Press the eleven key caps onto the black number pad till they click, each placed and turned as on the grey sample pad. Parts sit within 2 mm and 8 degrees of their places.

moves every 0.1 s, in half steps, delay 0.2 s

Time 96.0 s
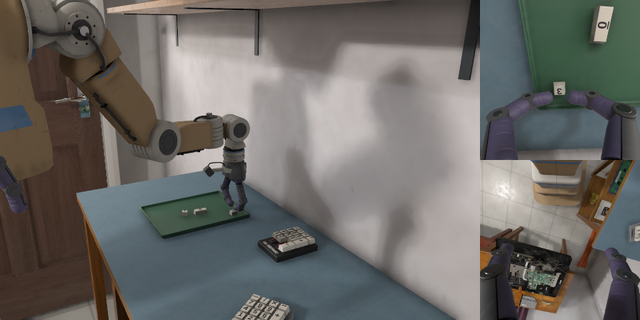C518 R426544340500600500572500569126t500426646i500574647e385467307 L496623516499600500453500588017t500517630i500483631e452558467

L498498500
Li500505500
Lt500501500i500501500
Lt500499498i500505497
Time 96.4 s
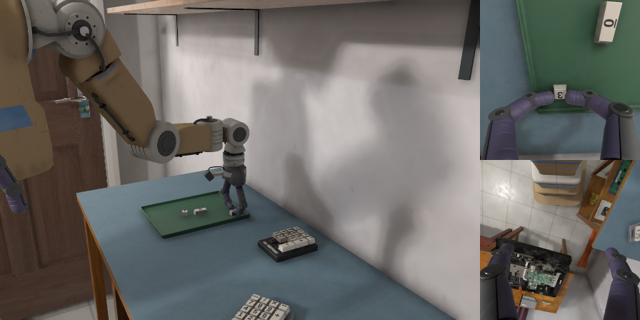C518 R426544340500600500572500569126t500426646i500574647e385467306 L496625516500600500452500588010t500513630i500486631e452558467

Lt500498498i500506497
hold
hold
L504472487t500496498i500506497
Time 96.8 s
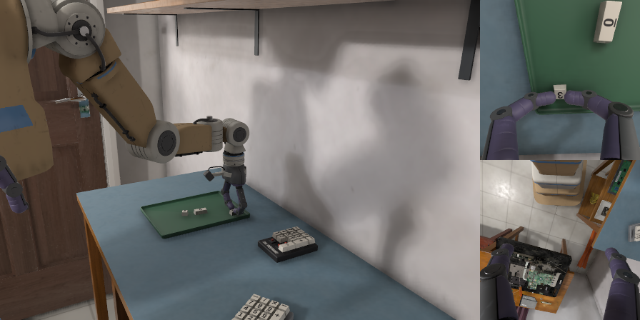C518 R426544340500600500572500569126t500426646i500574647e385467307 L496625516500600500452500588010t500514630i500487630e452558467

L514450472t500495498i500507497
L533446445t500495497i500508496
L547458421
L562472398t500494497i500510495
